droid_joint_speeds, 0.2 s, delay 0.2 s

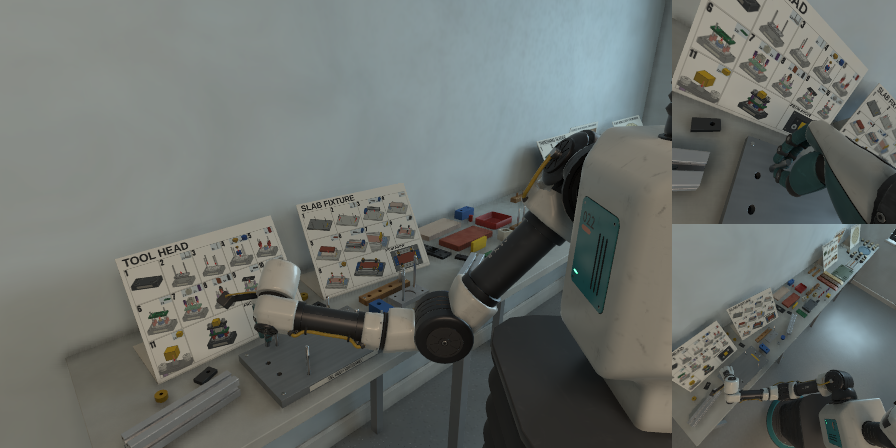R joints 31 1 68 -35 -78 61, 576 -336 97, 3 -6 -100, 50 -86 7, 3, tips 14 36 124, 24 54 125, 6 54 125, -10 43 56, -22 42 51. Torso joints 462. Base. Camera 289 464 664, 14 -93 -35, -99 -13 -4

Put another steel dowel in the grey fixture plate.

[0.00, 0.00, -0.02, -0.01, 0.02, 0.01, 1.00, 0.000, -0.010, 0.000, 0.000, 0.000, 0.000, 0.000, 0.000, 0.000, 0.000, 0.000, 0.000, 0.000, 0.000, 0.000, 0.000, 0.000, 0.000, 0.00]
